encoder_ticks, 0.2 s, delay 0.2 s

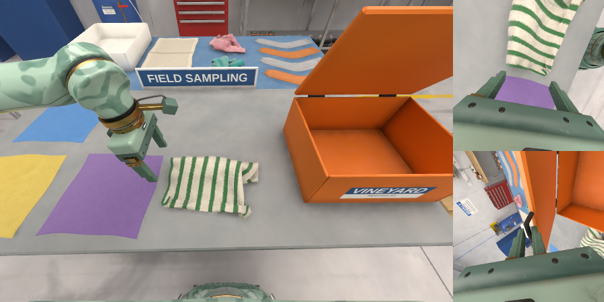R joints 169 86 -119 112 -100 79 87, 484 -391 420, 79 32 -52, -55 0 -83, 14. L joints 104 50 -93 124 -115 97 134, 411 166 123, 1 -14 -99, -100 0 -1, 90. Torso joints 290. Base. Head 0 52. Camera 161 0 469, 62 0 -78, 0 -100 0
3966,3032,689,3318,911,2949,3042,14,3230,2620,986,3459,737,3150,3576,90,290,0,0,2048,2048,2634

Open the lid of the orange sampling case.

3811,2937,816,3219,911,2948,3045,14,3230,2620,985,3459,737,3150,3576,90,290,0,0,2048,2048,2634
